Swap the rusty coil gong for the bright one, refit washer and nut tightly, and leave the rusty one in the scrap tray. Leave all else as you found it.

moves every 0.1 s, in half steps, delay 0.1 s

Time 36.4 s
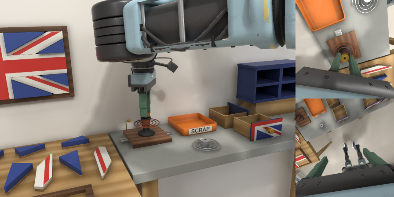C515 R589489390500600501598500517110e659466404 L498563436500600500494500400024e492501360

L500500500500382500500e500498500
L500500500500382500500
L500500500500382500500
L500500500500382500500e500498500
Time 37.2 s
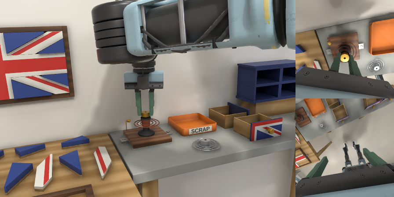C515 R589490390500600501598500517110e659466404 L498563436500600500599500515024e492502360

L500500500501382498500
L500500500501382498500
L500498500500384500500
L500498500500382500500e500498500
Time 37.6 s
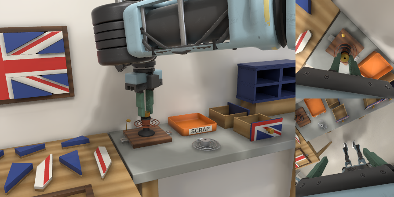C515 R589490390500600501598500517110e659466404 L498562436500600500551500586024e492502360

L500498500501382498500
L500498500500382500500
L500498500500390500500e500500500
L500498500500432500500
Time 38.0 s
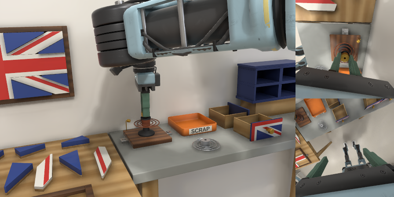C515 R589490390500600501598500517110e659466404 L498562436500600500468500595024e492502360

L500500500500476500500
hold
hold
L500500500500550500510
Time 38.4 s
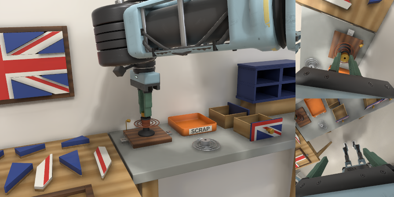C515 R589489390500600501598500517110e659466404 L498562436500600500458500591024e492502360

L500500500500598500500
L500500500500616500500e500494500
L500500500500616500500
L500498500500618500500
